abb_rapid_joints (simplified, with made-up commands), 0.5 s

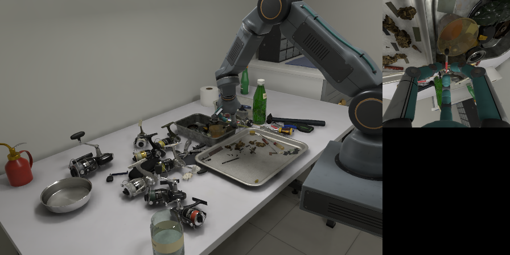R joints 10 46 103 -72 32 77, 605 -202 94, 20 -46 -87, 74 -51 44, 21, tips 0 -19 147, 16 9 146, -16 9 146. Torso joints 515. Camera 23 885 619, 53 -74 -41, -82 -57 -4
MoveAbsJ [10.0,46.4,102.8,-72.0,31.9,77.4], v10, fine, tool0;
g_MoveTo 20.9;
Set_thumb [0.0,-18.8,146.9];
Set_index [15.9,9.1,146.2];
Set_middle [-15.9,9.1,146.2];
Set_torso [514.8];

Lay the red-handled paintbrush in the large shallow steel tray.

MoveAbsJ [11.6,50.3,100.5,-75.2,30.4,80.2], v80, fine, tool0;
Set_index [15.3,9.0,147.0];
Set_middle [-15.3,9.0,147.0];
